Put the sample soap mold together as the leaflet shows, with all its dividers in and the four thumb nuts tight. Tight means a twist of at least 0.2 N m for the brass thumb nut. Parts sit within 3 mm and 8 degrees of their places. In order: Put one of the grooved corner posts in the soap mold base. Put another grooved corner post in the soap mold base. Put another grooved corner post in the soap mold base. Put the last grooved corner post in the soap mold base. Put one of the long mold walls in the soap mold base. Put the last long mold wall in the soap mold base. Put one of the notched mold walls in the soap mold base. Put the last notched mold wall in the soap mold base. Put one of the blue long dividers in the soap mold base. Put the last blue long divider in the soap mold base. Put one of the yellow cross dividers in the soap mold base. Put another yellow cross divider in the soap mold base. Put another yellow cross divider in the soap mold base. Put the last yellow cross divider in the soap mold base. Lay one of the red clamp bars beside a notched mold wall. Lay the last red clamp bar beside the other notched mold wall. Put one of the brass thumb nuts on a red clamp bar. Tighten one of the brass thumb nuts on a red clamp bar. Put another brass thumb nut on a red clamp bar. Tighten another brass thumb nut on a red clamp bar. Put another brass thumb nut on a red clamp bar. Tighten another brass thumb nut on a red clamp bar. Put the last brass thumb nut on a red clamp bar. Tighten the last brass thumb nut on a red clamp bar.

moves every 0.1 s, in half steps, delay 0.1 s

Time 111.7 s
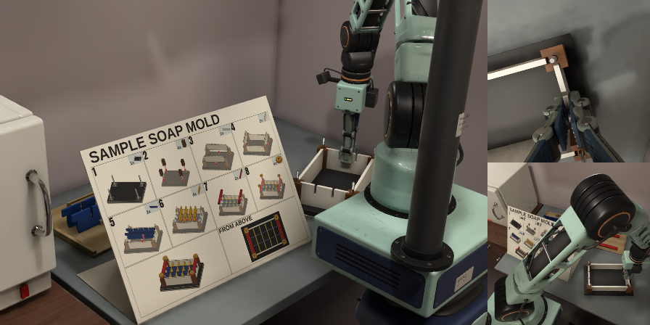C526 R566681644501600503539497592005e576544587

hold
hold
R500500500500500500514
R500500500500500500510
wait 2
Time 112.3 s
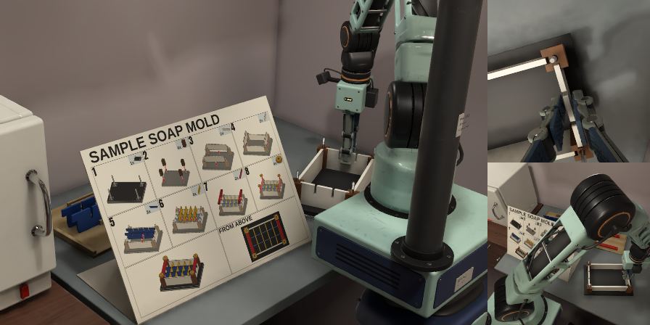C526 R566681644501600503539497592016e576544587

R500490500
R500474500
R500452500
R500430500
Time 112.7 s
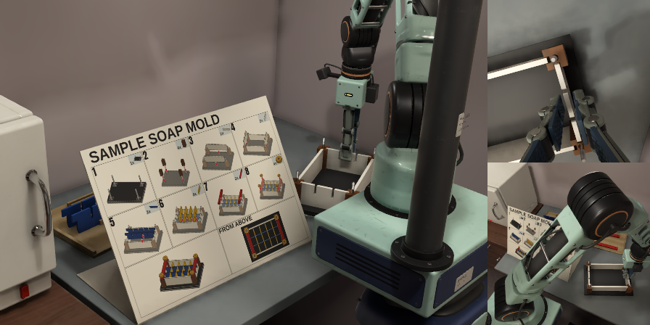C526 R566677644501600503539497592016e576543585

R494434499500502500503
R482460500500506500500
R455486501498516499500
R423496504498528499500
